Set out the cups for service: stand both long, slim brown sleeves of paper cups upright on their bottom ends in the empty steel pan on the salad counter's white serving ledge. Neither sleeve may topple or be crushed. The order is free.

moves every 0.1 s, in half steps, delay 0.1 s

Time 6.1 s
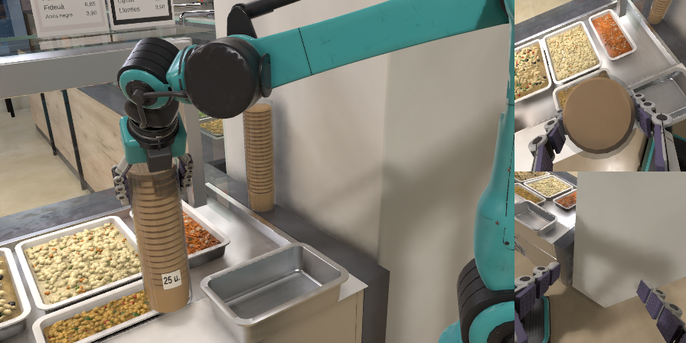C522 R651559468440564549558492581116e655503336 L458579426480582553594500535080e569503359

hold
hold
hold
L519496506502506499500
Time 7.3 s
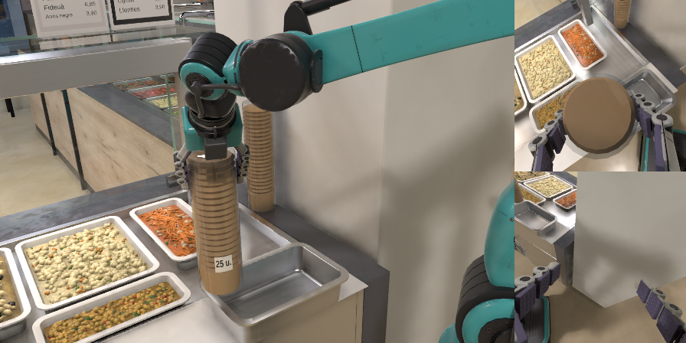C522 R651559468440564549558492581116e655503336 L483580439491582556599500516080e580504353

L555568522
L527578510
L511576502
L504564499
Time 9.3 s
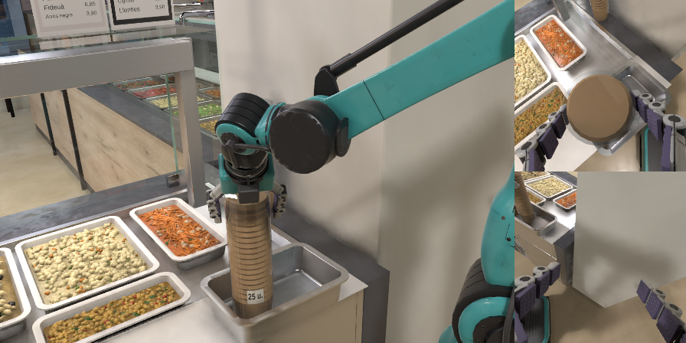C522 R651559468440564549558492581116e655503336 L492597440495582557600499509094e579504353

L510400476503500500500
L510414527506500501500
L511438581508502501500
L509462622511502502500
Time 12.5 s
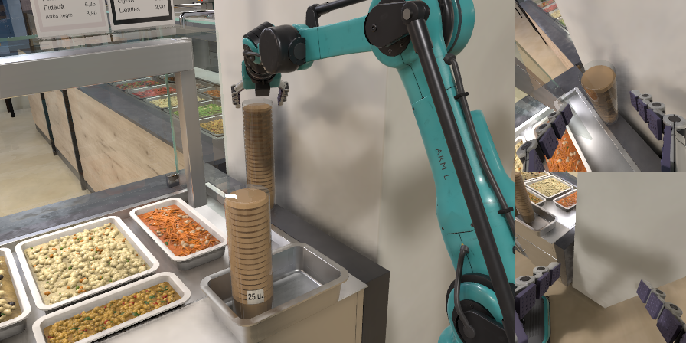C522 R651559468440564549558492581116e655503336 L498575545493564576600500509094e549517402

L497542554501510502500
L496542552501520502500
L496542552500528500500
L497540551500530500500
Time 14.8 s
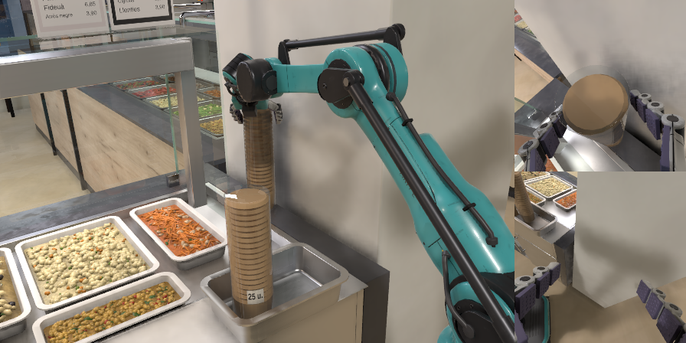C522 R651559468440564549558492581116e655503336 L498590564512564576599500484081e538536420

hold
L500496497
L502494496
L502480496
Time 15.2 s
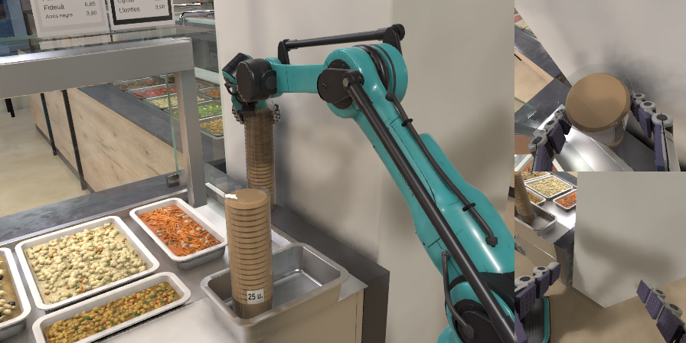C522 R651559468440564549558492581116e655503336 L497590564513564576599500484080e538537420

L503464498
L503438498
L504418495
L504398482500496500500
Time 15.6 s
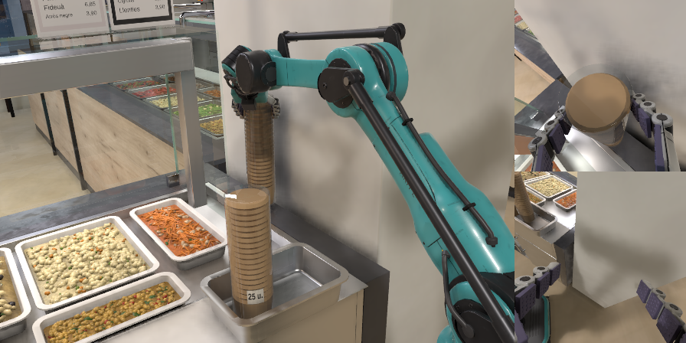C522 R651559468440564549558492581116e655503336 L498583564513564576599500484080e538536420

L505390469500490500500
L507408445501478502500
L510432421501466502500
L514458399501464502500
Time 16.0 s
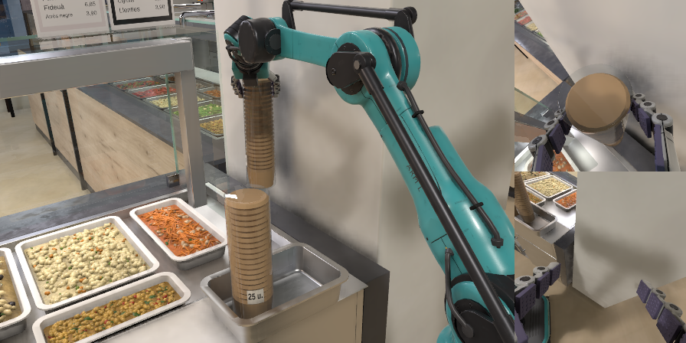C522 R651559468440564549558492581116e655503336 L498569557505564576600500494080e543526412

L517472384500470500500
L520482370500492500500
L522490359498514501500
L523494350498530501500
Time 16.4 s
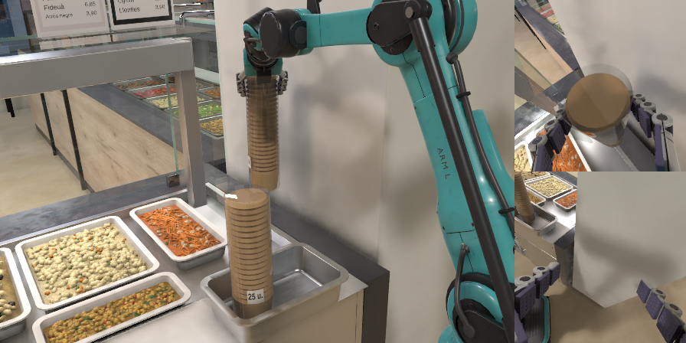C522 R651559468440564549558492581116e655503336 L501566538497564577600501503080e551513394

L525496349497538500500
L527496353499540498500
L527494360500540500500
L525494371500536500500
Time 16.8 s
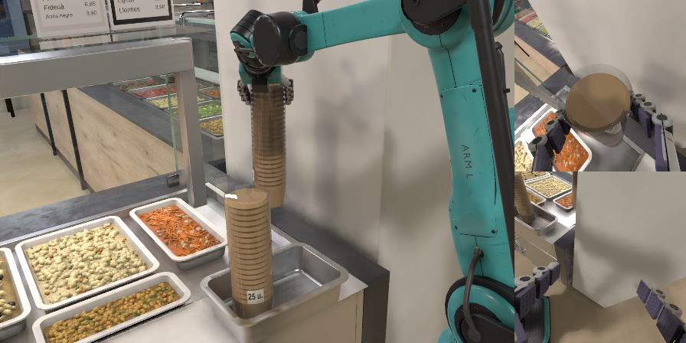C522 R651559468440564549558492581116e655503336 L505566514513564576598500483080e556507379

L522494383500534500500
L519496403500528500500
L514496421500524500500
L510496449
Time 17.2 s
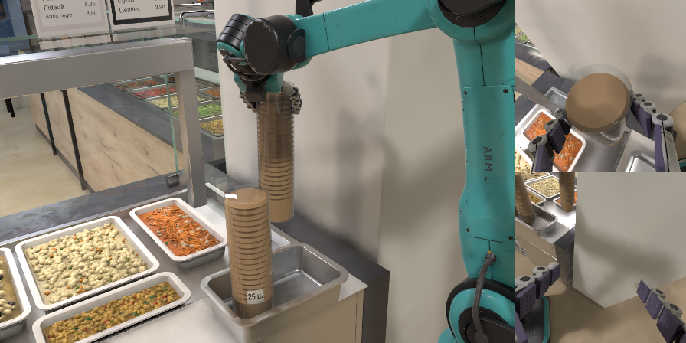C522 R651559468440564549558492581116e655503336 L508566498525564573594501467080e559505371

L506494471
hold
hold
hold
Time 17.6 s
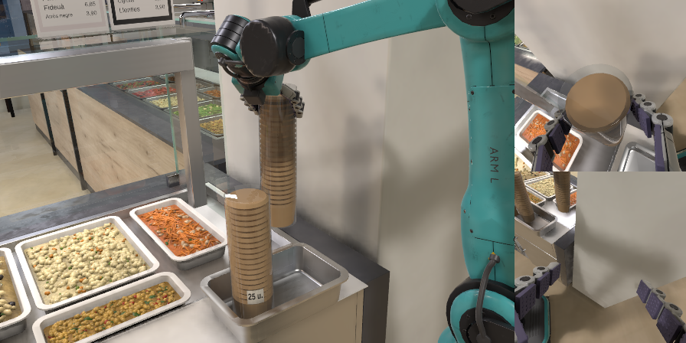C522 R651559468440564549558492581116e655503336 L509566494527564571593501464080e560504370

hold
L504494475500506500500
L508494453500512500500
L511494423500520500500
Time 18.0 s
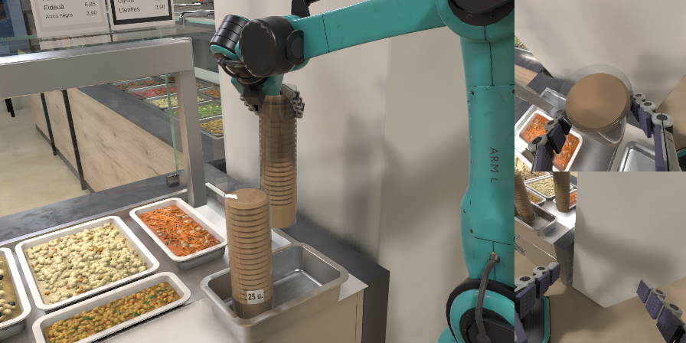C522 R651559468440564549558492581116e655503336 L509566492529564571592501462080e560504369

L516494402500526500500
L519496383500532500500
L520498370499536498500
L522502363499540498500
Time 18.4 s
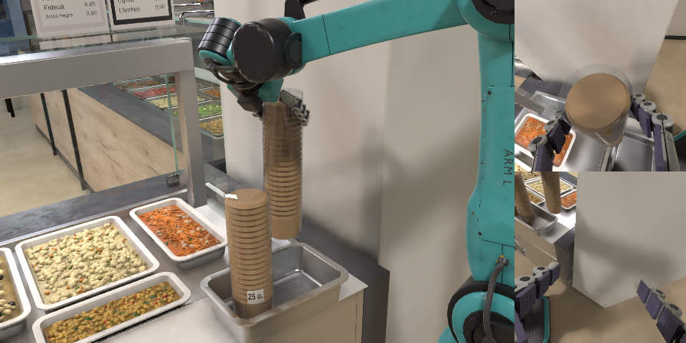C522 R651559468440564549558492581116e655503336 L511566475540564566585501448080e564503364

L520512367499540498500
L518538391500532500500
L513562422500520500500
L508578457
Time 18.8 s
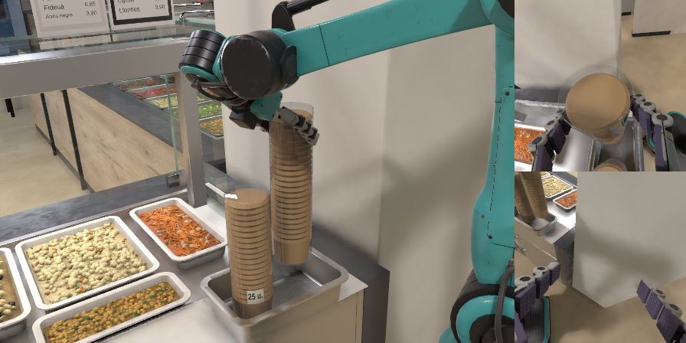C522 R651559467440564549558492581116e655503336 L514571457551564558575501433080e566503361

L505582479497506500500
L501572492
L501560494
L501546494
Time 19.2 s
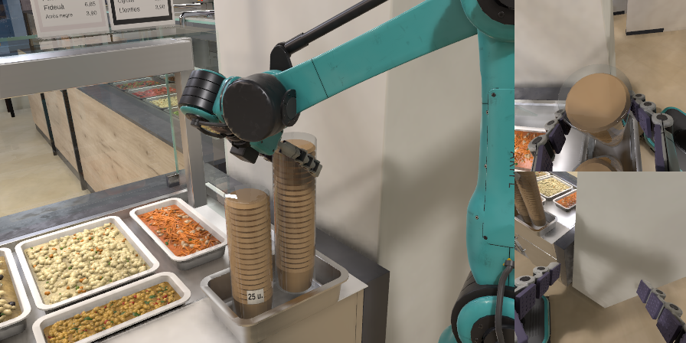C522 R651559468440564549558492581116e655503336 L514584455553564556573499432080e561504364

L501532494
L502518496
hold
hold
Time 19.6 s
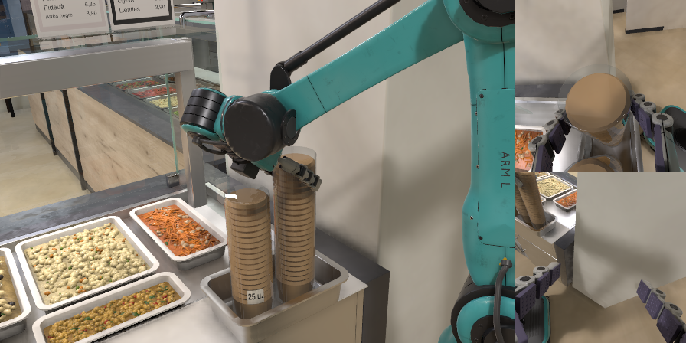C522 R651559468440564549558492581116e655503336 L514589455553564556573499431080e559504366

hold
L500496497501500502536
L500494497
hold
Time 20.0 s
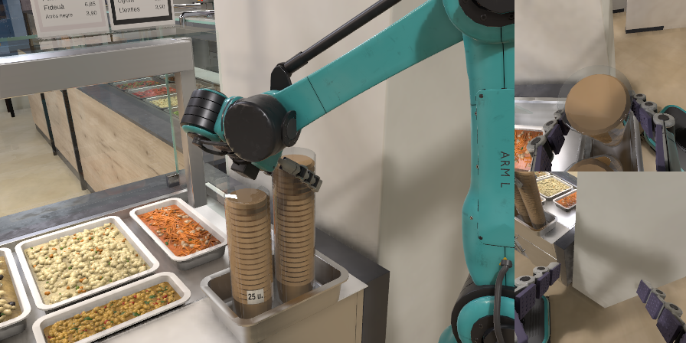C522 R651559468440564549558492581116e655503336 L514588455552564556573500431099e559504366

L502492496
L496484491
L488472484
L479454474
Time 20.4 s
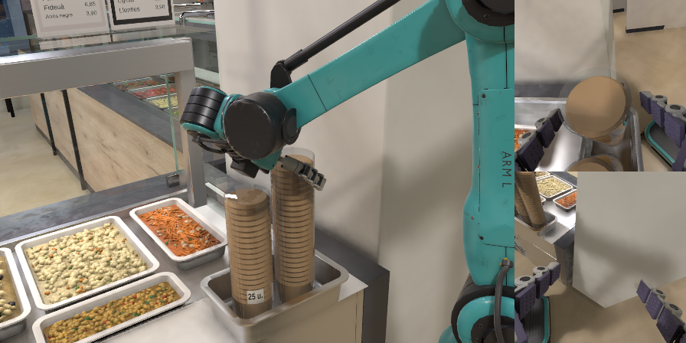C522 R651559468440564549558492581116e655503336 L513587454552564556573500431116e560504365

L472436464
L467416457
L463404455
L467400457
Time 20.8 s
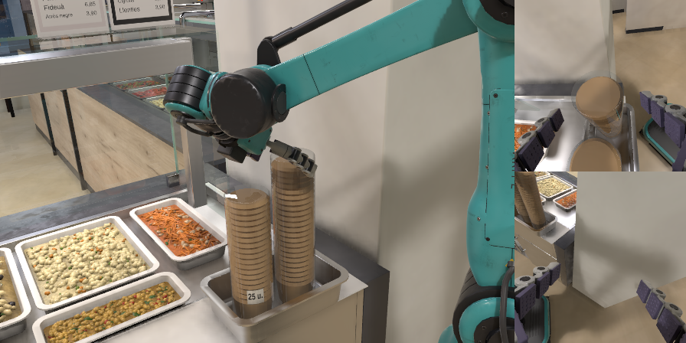C522 R651559468440564549558492581116e655503336 L508575448552565556573500432116e563503362

L472406464
L476418470
L484432477
L491454484
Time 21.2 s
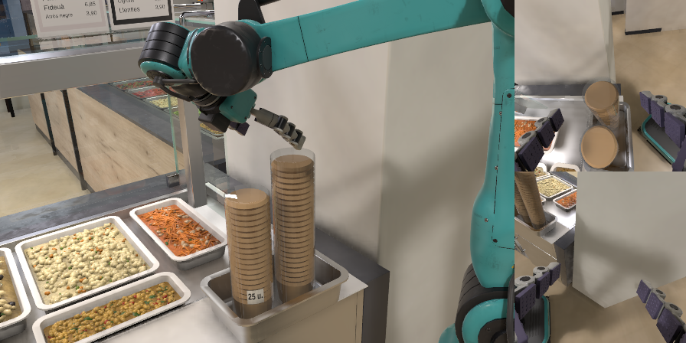C522 R651559468440564549558492581116e655503336 L503562443552565556573500432116e565503361

L496474491
hold
hold
hold
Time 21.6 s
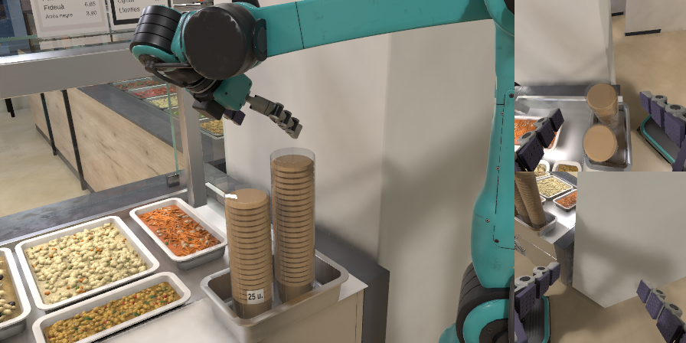C522 R651559468440564549558492581116e655503336 L503559442552565556573500431116e565503361

hold
hold
hold
hold
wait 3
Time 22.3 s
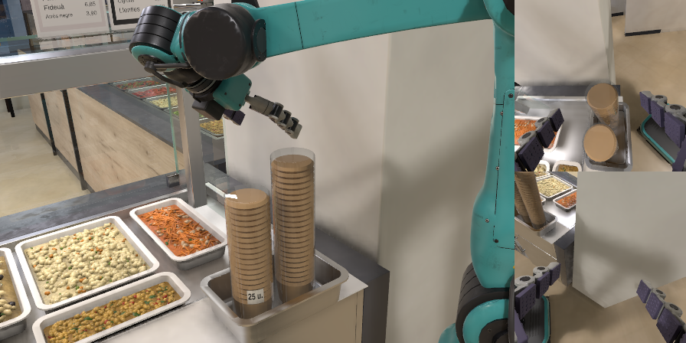C522 R651559468440564549558492581116e655503336 L503559442552564556573500431116e565503361

hold
hold
hold
hold
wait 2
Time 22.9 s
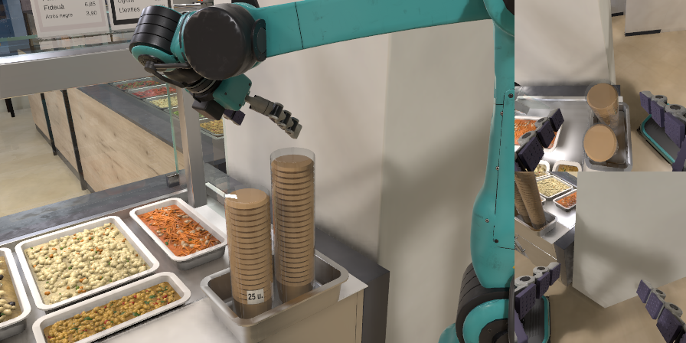C522 R651559468440564549558492581116e655503336 L503559442552564556573500431116e565503361

done
